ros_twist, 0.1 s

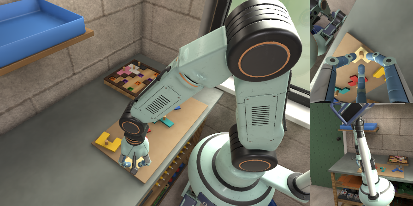R 100 -319 60, -5 -5 -100, 6 -100 5, 29, tips 0 -23 147, 19 11 147, -20 11 147. Base. Camera 430 -88 737, -64 -33 -69, -51 86 7

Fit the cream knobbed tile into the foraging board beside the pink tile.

twist: {linear: {x: 0.001, y: -0.007, z: -0.051}, angular: {x: 0.00, y: 0.00, z: 0.00}}
gripper: {position: 0.029}
thumb: {thumb_x: 0.000, thumb_y: 0.000, thumb_z: 0.000}
index: {index_x: 0.000, index_y: 0.000, index_z: 0.000}
middle: {middle_x: 0.000, middle_y: 0.000, middle_z: 0.000}
cmd_vel: {linear: {x: 0.000, y: 0.000}, angular: {z: 0.00}}
